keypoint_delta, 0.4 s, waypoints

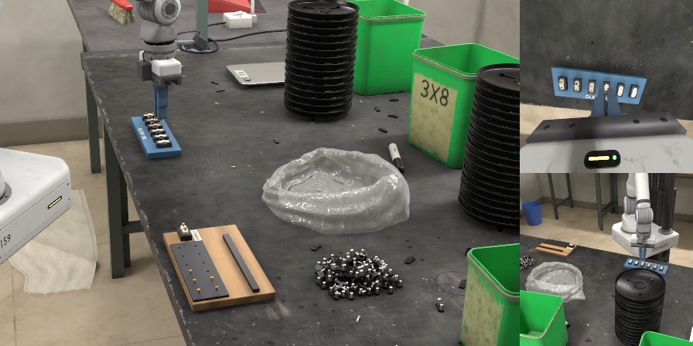R -190 558 1511, 0 100 0, 50 0 -87, 4. Camera 1385, 1 42 91, 100 -3 0

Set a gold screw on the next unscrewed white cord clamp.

R500509500502501495497501503
